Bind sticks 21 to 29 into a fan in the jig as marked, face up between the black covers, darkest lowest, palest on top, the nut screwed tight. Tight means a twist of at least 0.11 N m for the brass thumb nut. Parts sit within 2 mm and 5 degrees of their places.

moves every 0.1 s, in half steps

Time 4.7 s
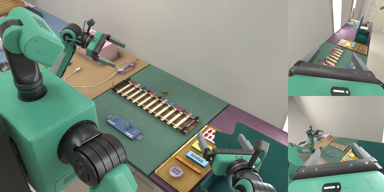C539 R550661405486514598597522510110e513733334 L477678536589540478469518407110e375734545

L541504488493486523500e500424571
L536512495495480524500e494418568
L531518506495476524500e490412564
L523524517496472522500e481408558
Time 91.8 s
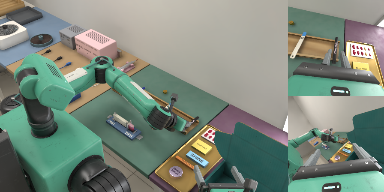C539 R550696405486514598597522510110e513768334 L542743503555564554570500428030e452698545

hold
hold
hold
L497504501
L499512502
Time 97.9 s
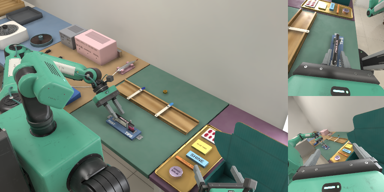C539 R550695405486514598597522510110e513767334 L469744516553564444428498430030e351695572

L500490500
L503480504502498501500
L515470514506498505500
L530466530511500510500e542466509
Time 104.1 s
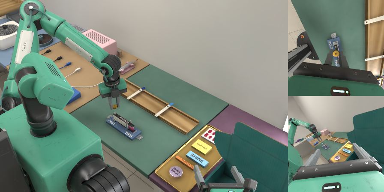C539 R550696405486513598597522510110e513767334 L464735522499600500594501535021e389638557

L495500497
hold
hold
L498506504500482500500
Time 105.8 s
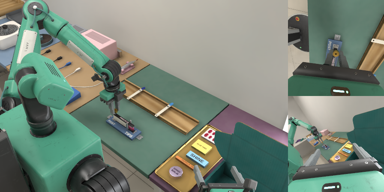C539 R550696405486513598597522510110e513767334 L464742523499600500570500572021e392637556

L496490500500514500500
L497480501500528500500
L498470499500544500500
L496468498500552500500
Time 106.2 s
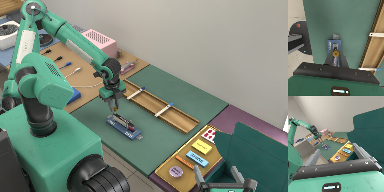C539 R550696405486513598597522510110e513767334 L464738523499600500583501556021e389637556

L496474498500544500500
L498484499500530500500
L498492499500516500500
hold
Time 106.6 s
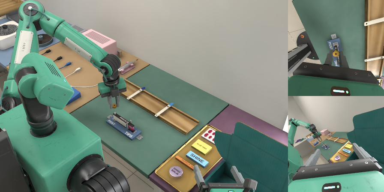C539 R550696405486513598597522510110e513767334 L463734523499600500594501535021e387639558

hold
L497508501500482500500e505492494
L497516501500462500500
L497524501500446500500
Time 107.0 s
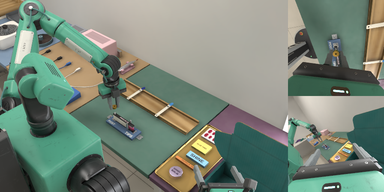C539 R550696405486514598597522510110e513768334 L463736523499600500588501547021e388638557

L497528501501440498500
L497524501501456498500
L498518499500480500500
L498512499
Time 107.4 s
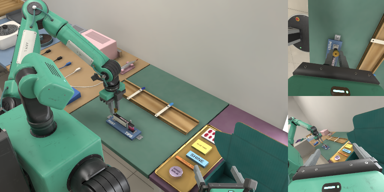C539 R550696405486513598597522510110e513768334 L463742523499600500569500572021e392636555

L498508499498498499500
hold
hold
L497498501
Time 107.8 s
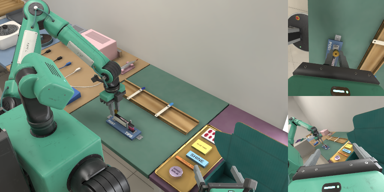C539 R550696405486514598597522510110e513768334 L463743523499600500569501573021e392637556

hold
hold
L497504501
L498506499500508500500
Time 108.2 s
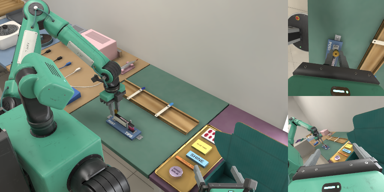C539 R550696405486513598597522510110e513768334 L463743523499600500569501573021e392637556

L498504499500550500500
L497504501501594498500
L497504501501614498500e487558541
L497502501500618500500
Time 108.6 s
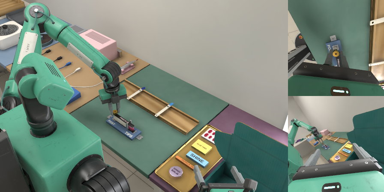C539 R550696405486513598597522510110e513767334 L463743523499600500597501523021e390644561

L499502502500618500500
L499502502501620498500
L497502501501620498500e496530514
L497502501501620498500
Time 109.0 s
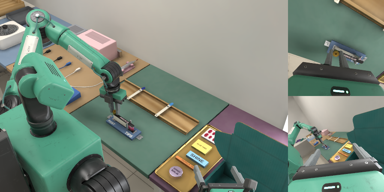C539 R550696405486514598597522510110e513768334 L464743523499600500579500439021e389652565

L497502501501620498500
L497502501500618500500e501524512
L497502501502618501500
L497502501503620499500e501520507
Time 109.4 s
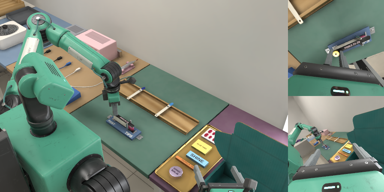C539 R550695405486513598597522510110e513767334 L464743523499600500503500400021e388658568

L496502500501620498500
L496502500500618500500e498522508
L497502501502620501500
L497502501502620501500e503520508
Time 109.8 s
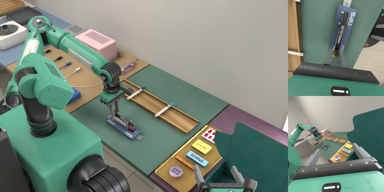C539 R550696405486513598597522510110e513768334 L464744522499600500424499435021e388662570

L496502503500620500500
L496502503500618500500e497518507
L495502502501618498500
L495502502501620498500e497518505
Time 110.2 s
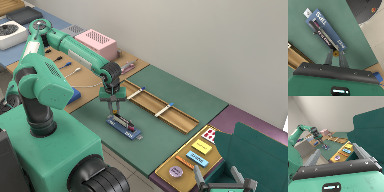C539 R550696405486513598597522510110e513768334 L463744522500600500402500517021e387666571

L496502503502620501500
L496502503502620501500e503514504
L495502502502620501500
L495502502500618500500e501514503
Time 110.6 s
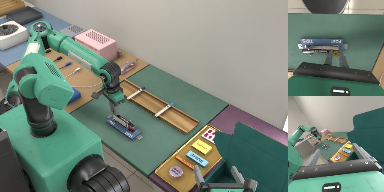C539 R550696405486513598597522510110e513768334 L463744522500600500452500588021e387670572

L495502502502618501500
L496502503502612501500
L496502503502570501500
L496502503502526501500
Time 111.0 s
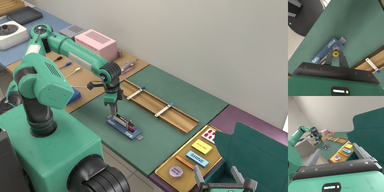C539 R550696405486513598597522510110e513767334 L463744522499600499523501597021e387673573

hold
hold
L496500503500454500510e502488496
L497500501500406500500
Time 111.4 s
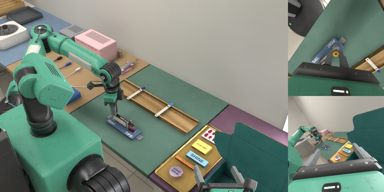C539 R550696405486513598597522510110e513767334 L463744523499600499512501599031e386672573

L498498499500388500500
L498498499500388500500e505484494
L498498499500388500500
L498498499500388500500e503484495
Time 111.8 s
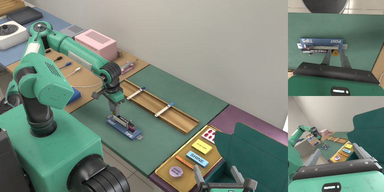C539 R550696405486514598597522510110e513767334 L463744523500600500434500575031e387669572

L497500501500388500500
L498498499500388500500e502484496
L498498499500388500500
L498498499500388500500e503482495
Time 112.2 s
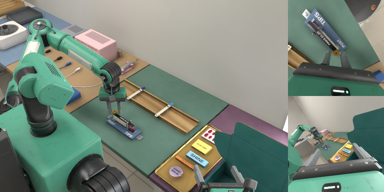C539 R550695405486513598597522510110e513767334 L463744523499600500400499500031e387665571

L497500501498388499500
L497498501498388499500e502482492
L498498499500388500500
L498498499500388500500
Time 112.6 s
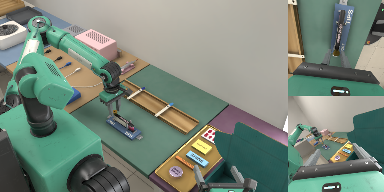C539 R550695405486514598597522510110e513767334 L463744523499600500434499425031e388661569

L498500499500388500500e503482493
L496500498500388500500
L498498499500388500500e504478491
L498498499500388500500
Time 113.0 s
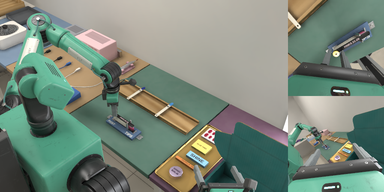C539 R550696405486513598597522510110e513767334 L463744523499600500512500401031e388657568

L497498501500388500500e505476489
L498500499500388500500
L498498499500388500500
L498498499500388500500e503476488
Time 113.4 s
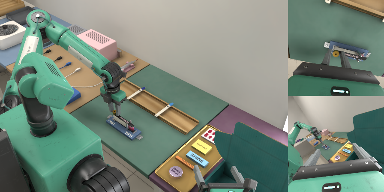C539 R550696405486513598597522510110e513767334 L464744523499600500582501443031e389652565

L497498501500388500500
L498500499500388500500e508472484
L498500499500388500500
L498498499500404500486
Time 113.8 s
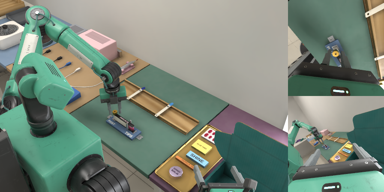C539 R550696405486513598597522510110e513768334 L464744523499600500597501524031e390646562

L497498501500482500500
L496500500500566500500e498516510
L497500501500604500500
L497498501500612500500
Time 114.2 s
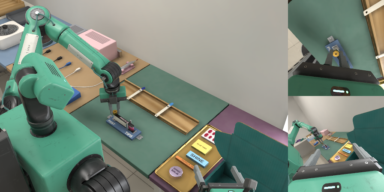C539 R550695405486513598597522510110e513767334 L463744523499600500600501498020e390648563

L497498501500612500500e495528515
L497500501501612498500
L497500501501612498500e497522512
L497498501500612500500
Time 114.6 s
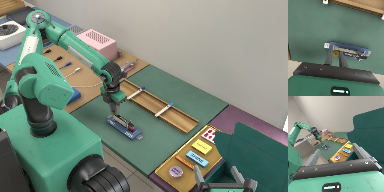C539 R550696405486513598597522510110e513767334 L464744523500600500565500424020e389654566

L497498501500612500500
L496500500500612500500e498522508
L496500500501612498500
L497500501503612499500e501518507
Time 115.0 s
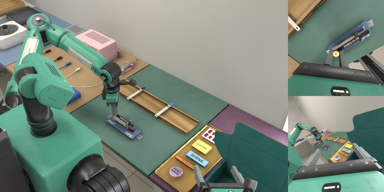C539 R550696405486513598597522510110e513768334 L464744523500600500486499401020e388659568

L497500501502612501500
L497498501502612501500e501518507
L496498503500612500500
L496498503500612500500e500516504
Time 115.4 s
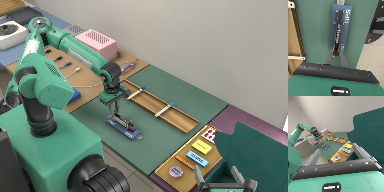C539 R550696405486513598597522510110e513768334 L463744523499600500417499445020e387663570

L497500501501612498500
L497500501501612498500e500514504
L497500501500612500500
L497500501502612501500e502514505
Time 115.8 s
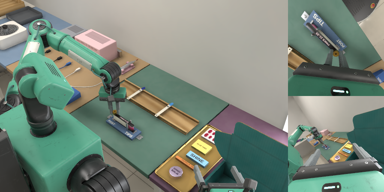C539 R550696405486513598597522510110e513767334 L463744523499600499403499526020e387667571

L497500501503612499500
L497500501500612500500e500514504
L497500501500612500500
L496500500502612501500e500512504
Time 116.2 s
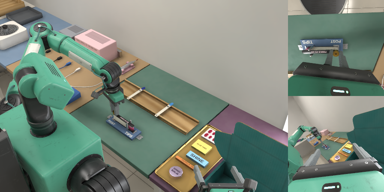C539 R550696405486513598597522510110e513767334 L464744523499600499455500589020e387670572

L495500502502614501500
L496500503502606501500e501508503
L496500503500566500500
hold
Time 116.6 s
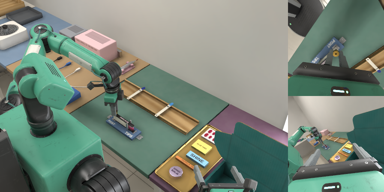C539 R550696405486513598597522510110e513768334 L464744523499600499524501597020e387672573

hold
hold
L497498501502452501511
L497498501502406501500e504488497
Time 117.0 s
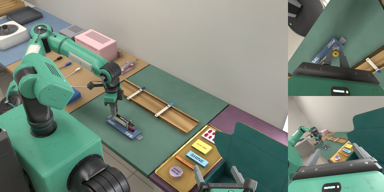C539 R550696405486513598597522510110e513768334 L463744523499600499512501599031e387672573

L498498499502388501500
L498498499500388500500e503482495
L498498499500388500500
L498498499500388500500
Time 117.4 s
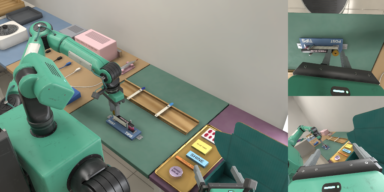C539 R550696405486514598597522510110e513768334 L463744523499600500434499575031e387669572

L498498499500388500500e502484496
L497498501500388500500
L498498499500388500500e499484497
L498500499498388499500
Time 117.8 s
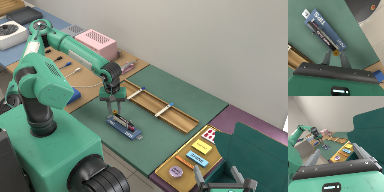C539 R550696405486513598597522510110e513767334 L463744523499600500400499500031e387665571

L498498499500388500500e500482496
L497498501500388500500
L498498499500388500500e501480494
L496500498500388500500
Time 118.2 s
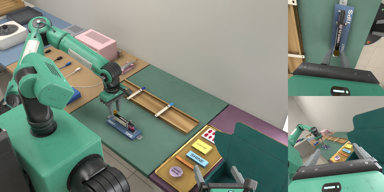C539 R550696405486514598597522510110e513768334 L463744523499600500434499425031e388662570

L498498499500388500500e504480491
L498500499500388500500
L497498501500388500500e504478491
L498498499500388500500
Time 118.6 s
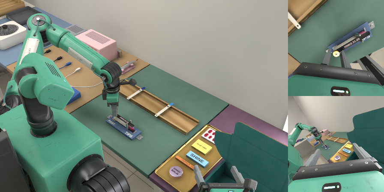C539 R550695405486513598597522510110e513767334 L463744523499600500512500401031e388657568

L498498499500388500500
L498500499500388500500e505478489
L497500501500388500500
L498498499500388500500e507474486
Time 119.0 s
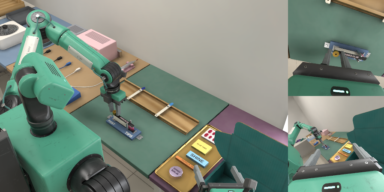C539 R550696405486514598597522510110e513767334 L463744523499600500582501443031e389652566

L496498498500388500500
L498498499500388500500
L497498501500388500500e509470482
L498498499500404500486
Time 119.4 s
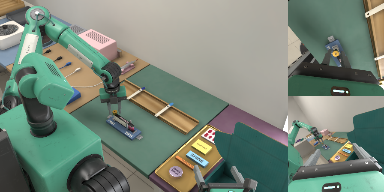C539 R550696405486514598597522510110e513767334 L463744523499600500597501524031e390646562

L498498499500482500500
L497500501500566500500
L496500503500604500500e494528517
L497500501500612500500
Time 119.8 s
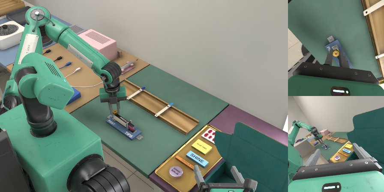C539 R550696405486514598597522510110e513767334 L463744523499600500600501498021e390648563

L498500499500614500500
L497500501501612498500e497526512
L497500501501612498500
L496500500500612500500
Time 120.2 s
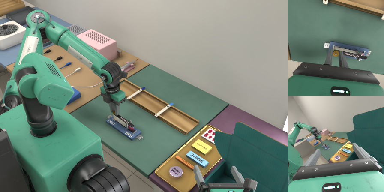C539 R550696405486513598597522510110e513768334 L464744523499600500565500424021e389654566

L496500500500612500500e498522510
L497500501501612498500
L497500501501612498500e498520508
L497500501500612500500
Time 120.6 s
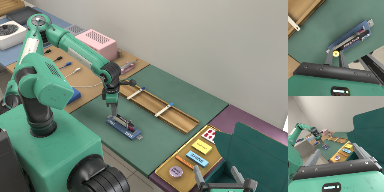C539 R550696405486513598597522510110e513767334 L463744523500600500486500401021e388659568

L497500501500612500500e502518505
L497500501500612500500
L497500501501612498500
L497500501501612498500e499518506
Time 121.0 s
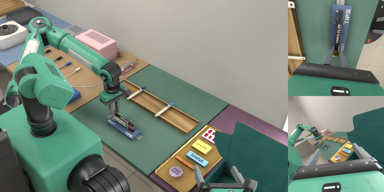C539 R550696405486513598597522510110e513768334 L463744523499600500417499445020e387663570

L497500501500612500500
L497500501502612501500e502514505
L497500501500612500500
L497500501500612500500e500514504
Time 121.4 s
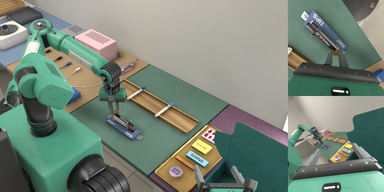C539 R550696405486513598597522510110e513767334 L464744523499600500403499526020e387667571

L497500501501612498500
L497500501503612499500e500514504
L496500503502612501500
L496500503502612501500e500512504
